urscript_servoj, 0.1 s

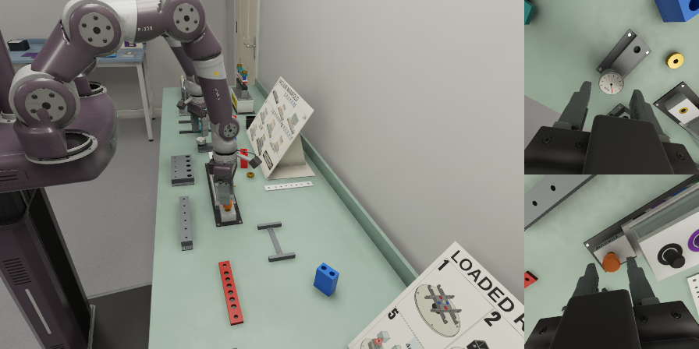R joints -10 42 30 95 0 12 -144, 420 -124 883, 1 0 -100, 44 90 0, 43. L joints 23 31 58 64 0 28 1, 426 343 887, -1 -1 -100, 40 -92 0, 58. Torso joints 806. Base. Camera 241 -871 1436, 30 79 -53, 94 -34 4
servoj([-0.1770, 0.7332, 0.5238, 1.6608, 0.0040, 0.2158, -2.5149]) # right
rq_move(139) # right
servoj([0.3986, 0.5332, 1.0120, 1.1132, 0.0069, 0.4918, 0.0101]) # left
rq_move(98) # left
set_torso([0.806])
set_base([0.000, 0.000, 0.0000])

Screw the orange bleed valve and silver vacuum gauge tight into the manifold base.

servoj([-0.1771, 0.7325, 0.5243, 1.6619, 0.0025, 0.2155, -2.5133]) # right
servoj([0.4045, 0.5773, 1.0122, 1.0857, 0.0074, 0.4670, 0.0124]) # left
